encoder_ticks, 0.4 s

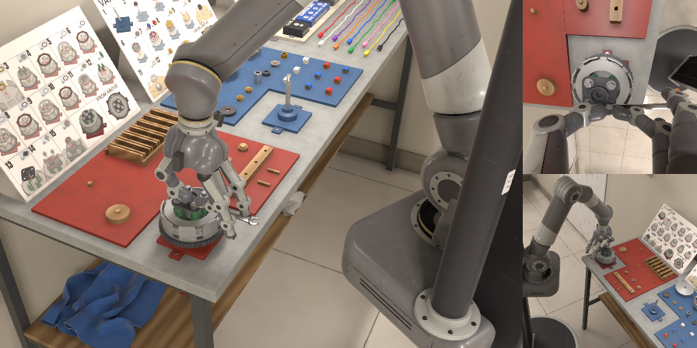R joints -14 19 28 120 -26 46 -171, 424 293 111, 6 5 -100, -87 -49 -8, 8, tips 0 -17 159, 30 94 176, 0 14 160, -30 94 176. Torso joints 754. Base. Camera -366 689 862, 65 -45 -61, -57 -82 1
1894,2262,2371,3418,1755,2567,104,8,0,-17,159,30,94,176,0,14,160,-30,94,176,754,0,0,2048

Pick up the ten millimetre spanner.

1893,2262,2370,3418,1754,2567,105,14,0,-22,159,30,94,176,0,18,160,-30,94,176,754,0,0,2048
